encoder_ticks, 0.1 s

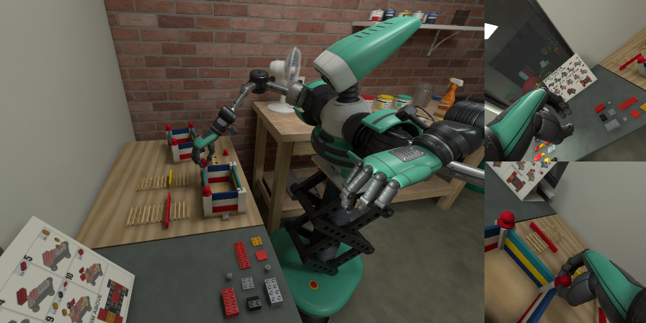R joints 118 49 -113 109 61 -51 60, 582 -128 887, 7 0 -100, 97 25 6, 14, tips 15 32 124, 24 60 125, 6 62 125, -10 43 56, -22 41 51. L joints 109 127 -58 132 106 -70 8, 335 435 1110, 26 1 -97, -97 1 -26, 17, tips 15 -31 124, 24 -62 126, 6 -63 126, -10 -40 66, -21 -39 60. Torso joints 186. Base. Camera 619 693 1385, -21 -83 -52, -97 22 3
3388,2601,761,3289,2742,1469,2726,14,15,32,124,24,60,125,6,62,125,-10,43,56,-22,41,51,3291,3498,1388,3545,3252,1254,2140,17,15,-31,124,24,-62,126,6,-63,126,-10,-40,66,-21,-39,60,186,0,0,2048

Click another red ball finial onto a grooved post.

3388,2601,761,3290,2740,1469,2728,17,15,31,124,24,62,125,6,64,125,-10,43,56,-21,41,51,3291,3498,1387,3546,3252,1255,2140,17,15,-31,124,24,-62,126,6,-63,126,-10,-40,66,-21,-39,60,186,0,0,2048
